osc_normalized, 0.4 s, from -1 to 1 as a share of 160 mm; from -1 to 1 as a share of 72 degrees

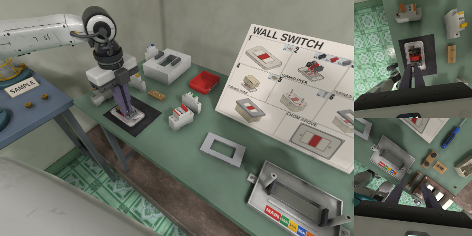R 340 -310 147, 0 0 -100, 28 -96 0, 58. L 428 358 61, 0 0 -100, 98 -22 0, 9. Base. Head 25 48. Camera 141 34 456, 60 29 -74, 43 -90 0

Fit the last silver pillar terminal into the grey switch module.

[0.000, 0.000, 0.000, 0.000, 0.000, 0.000, 0.09, 0.001, -0.001, -0.088, 0.000, 0.000, 0.000, 1.00, 0.000, 0.000, 0.000, 0.000, 0.000]
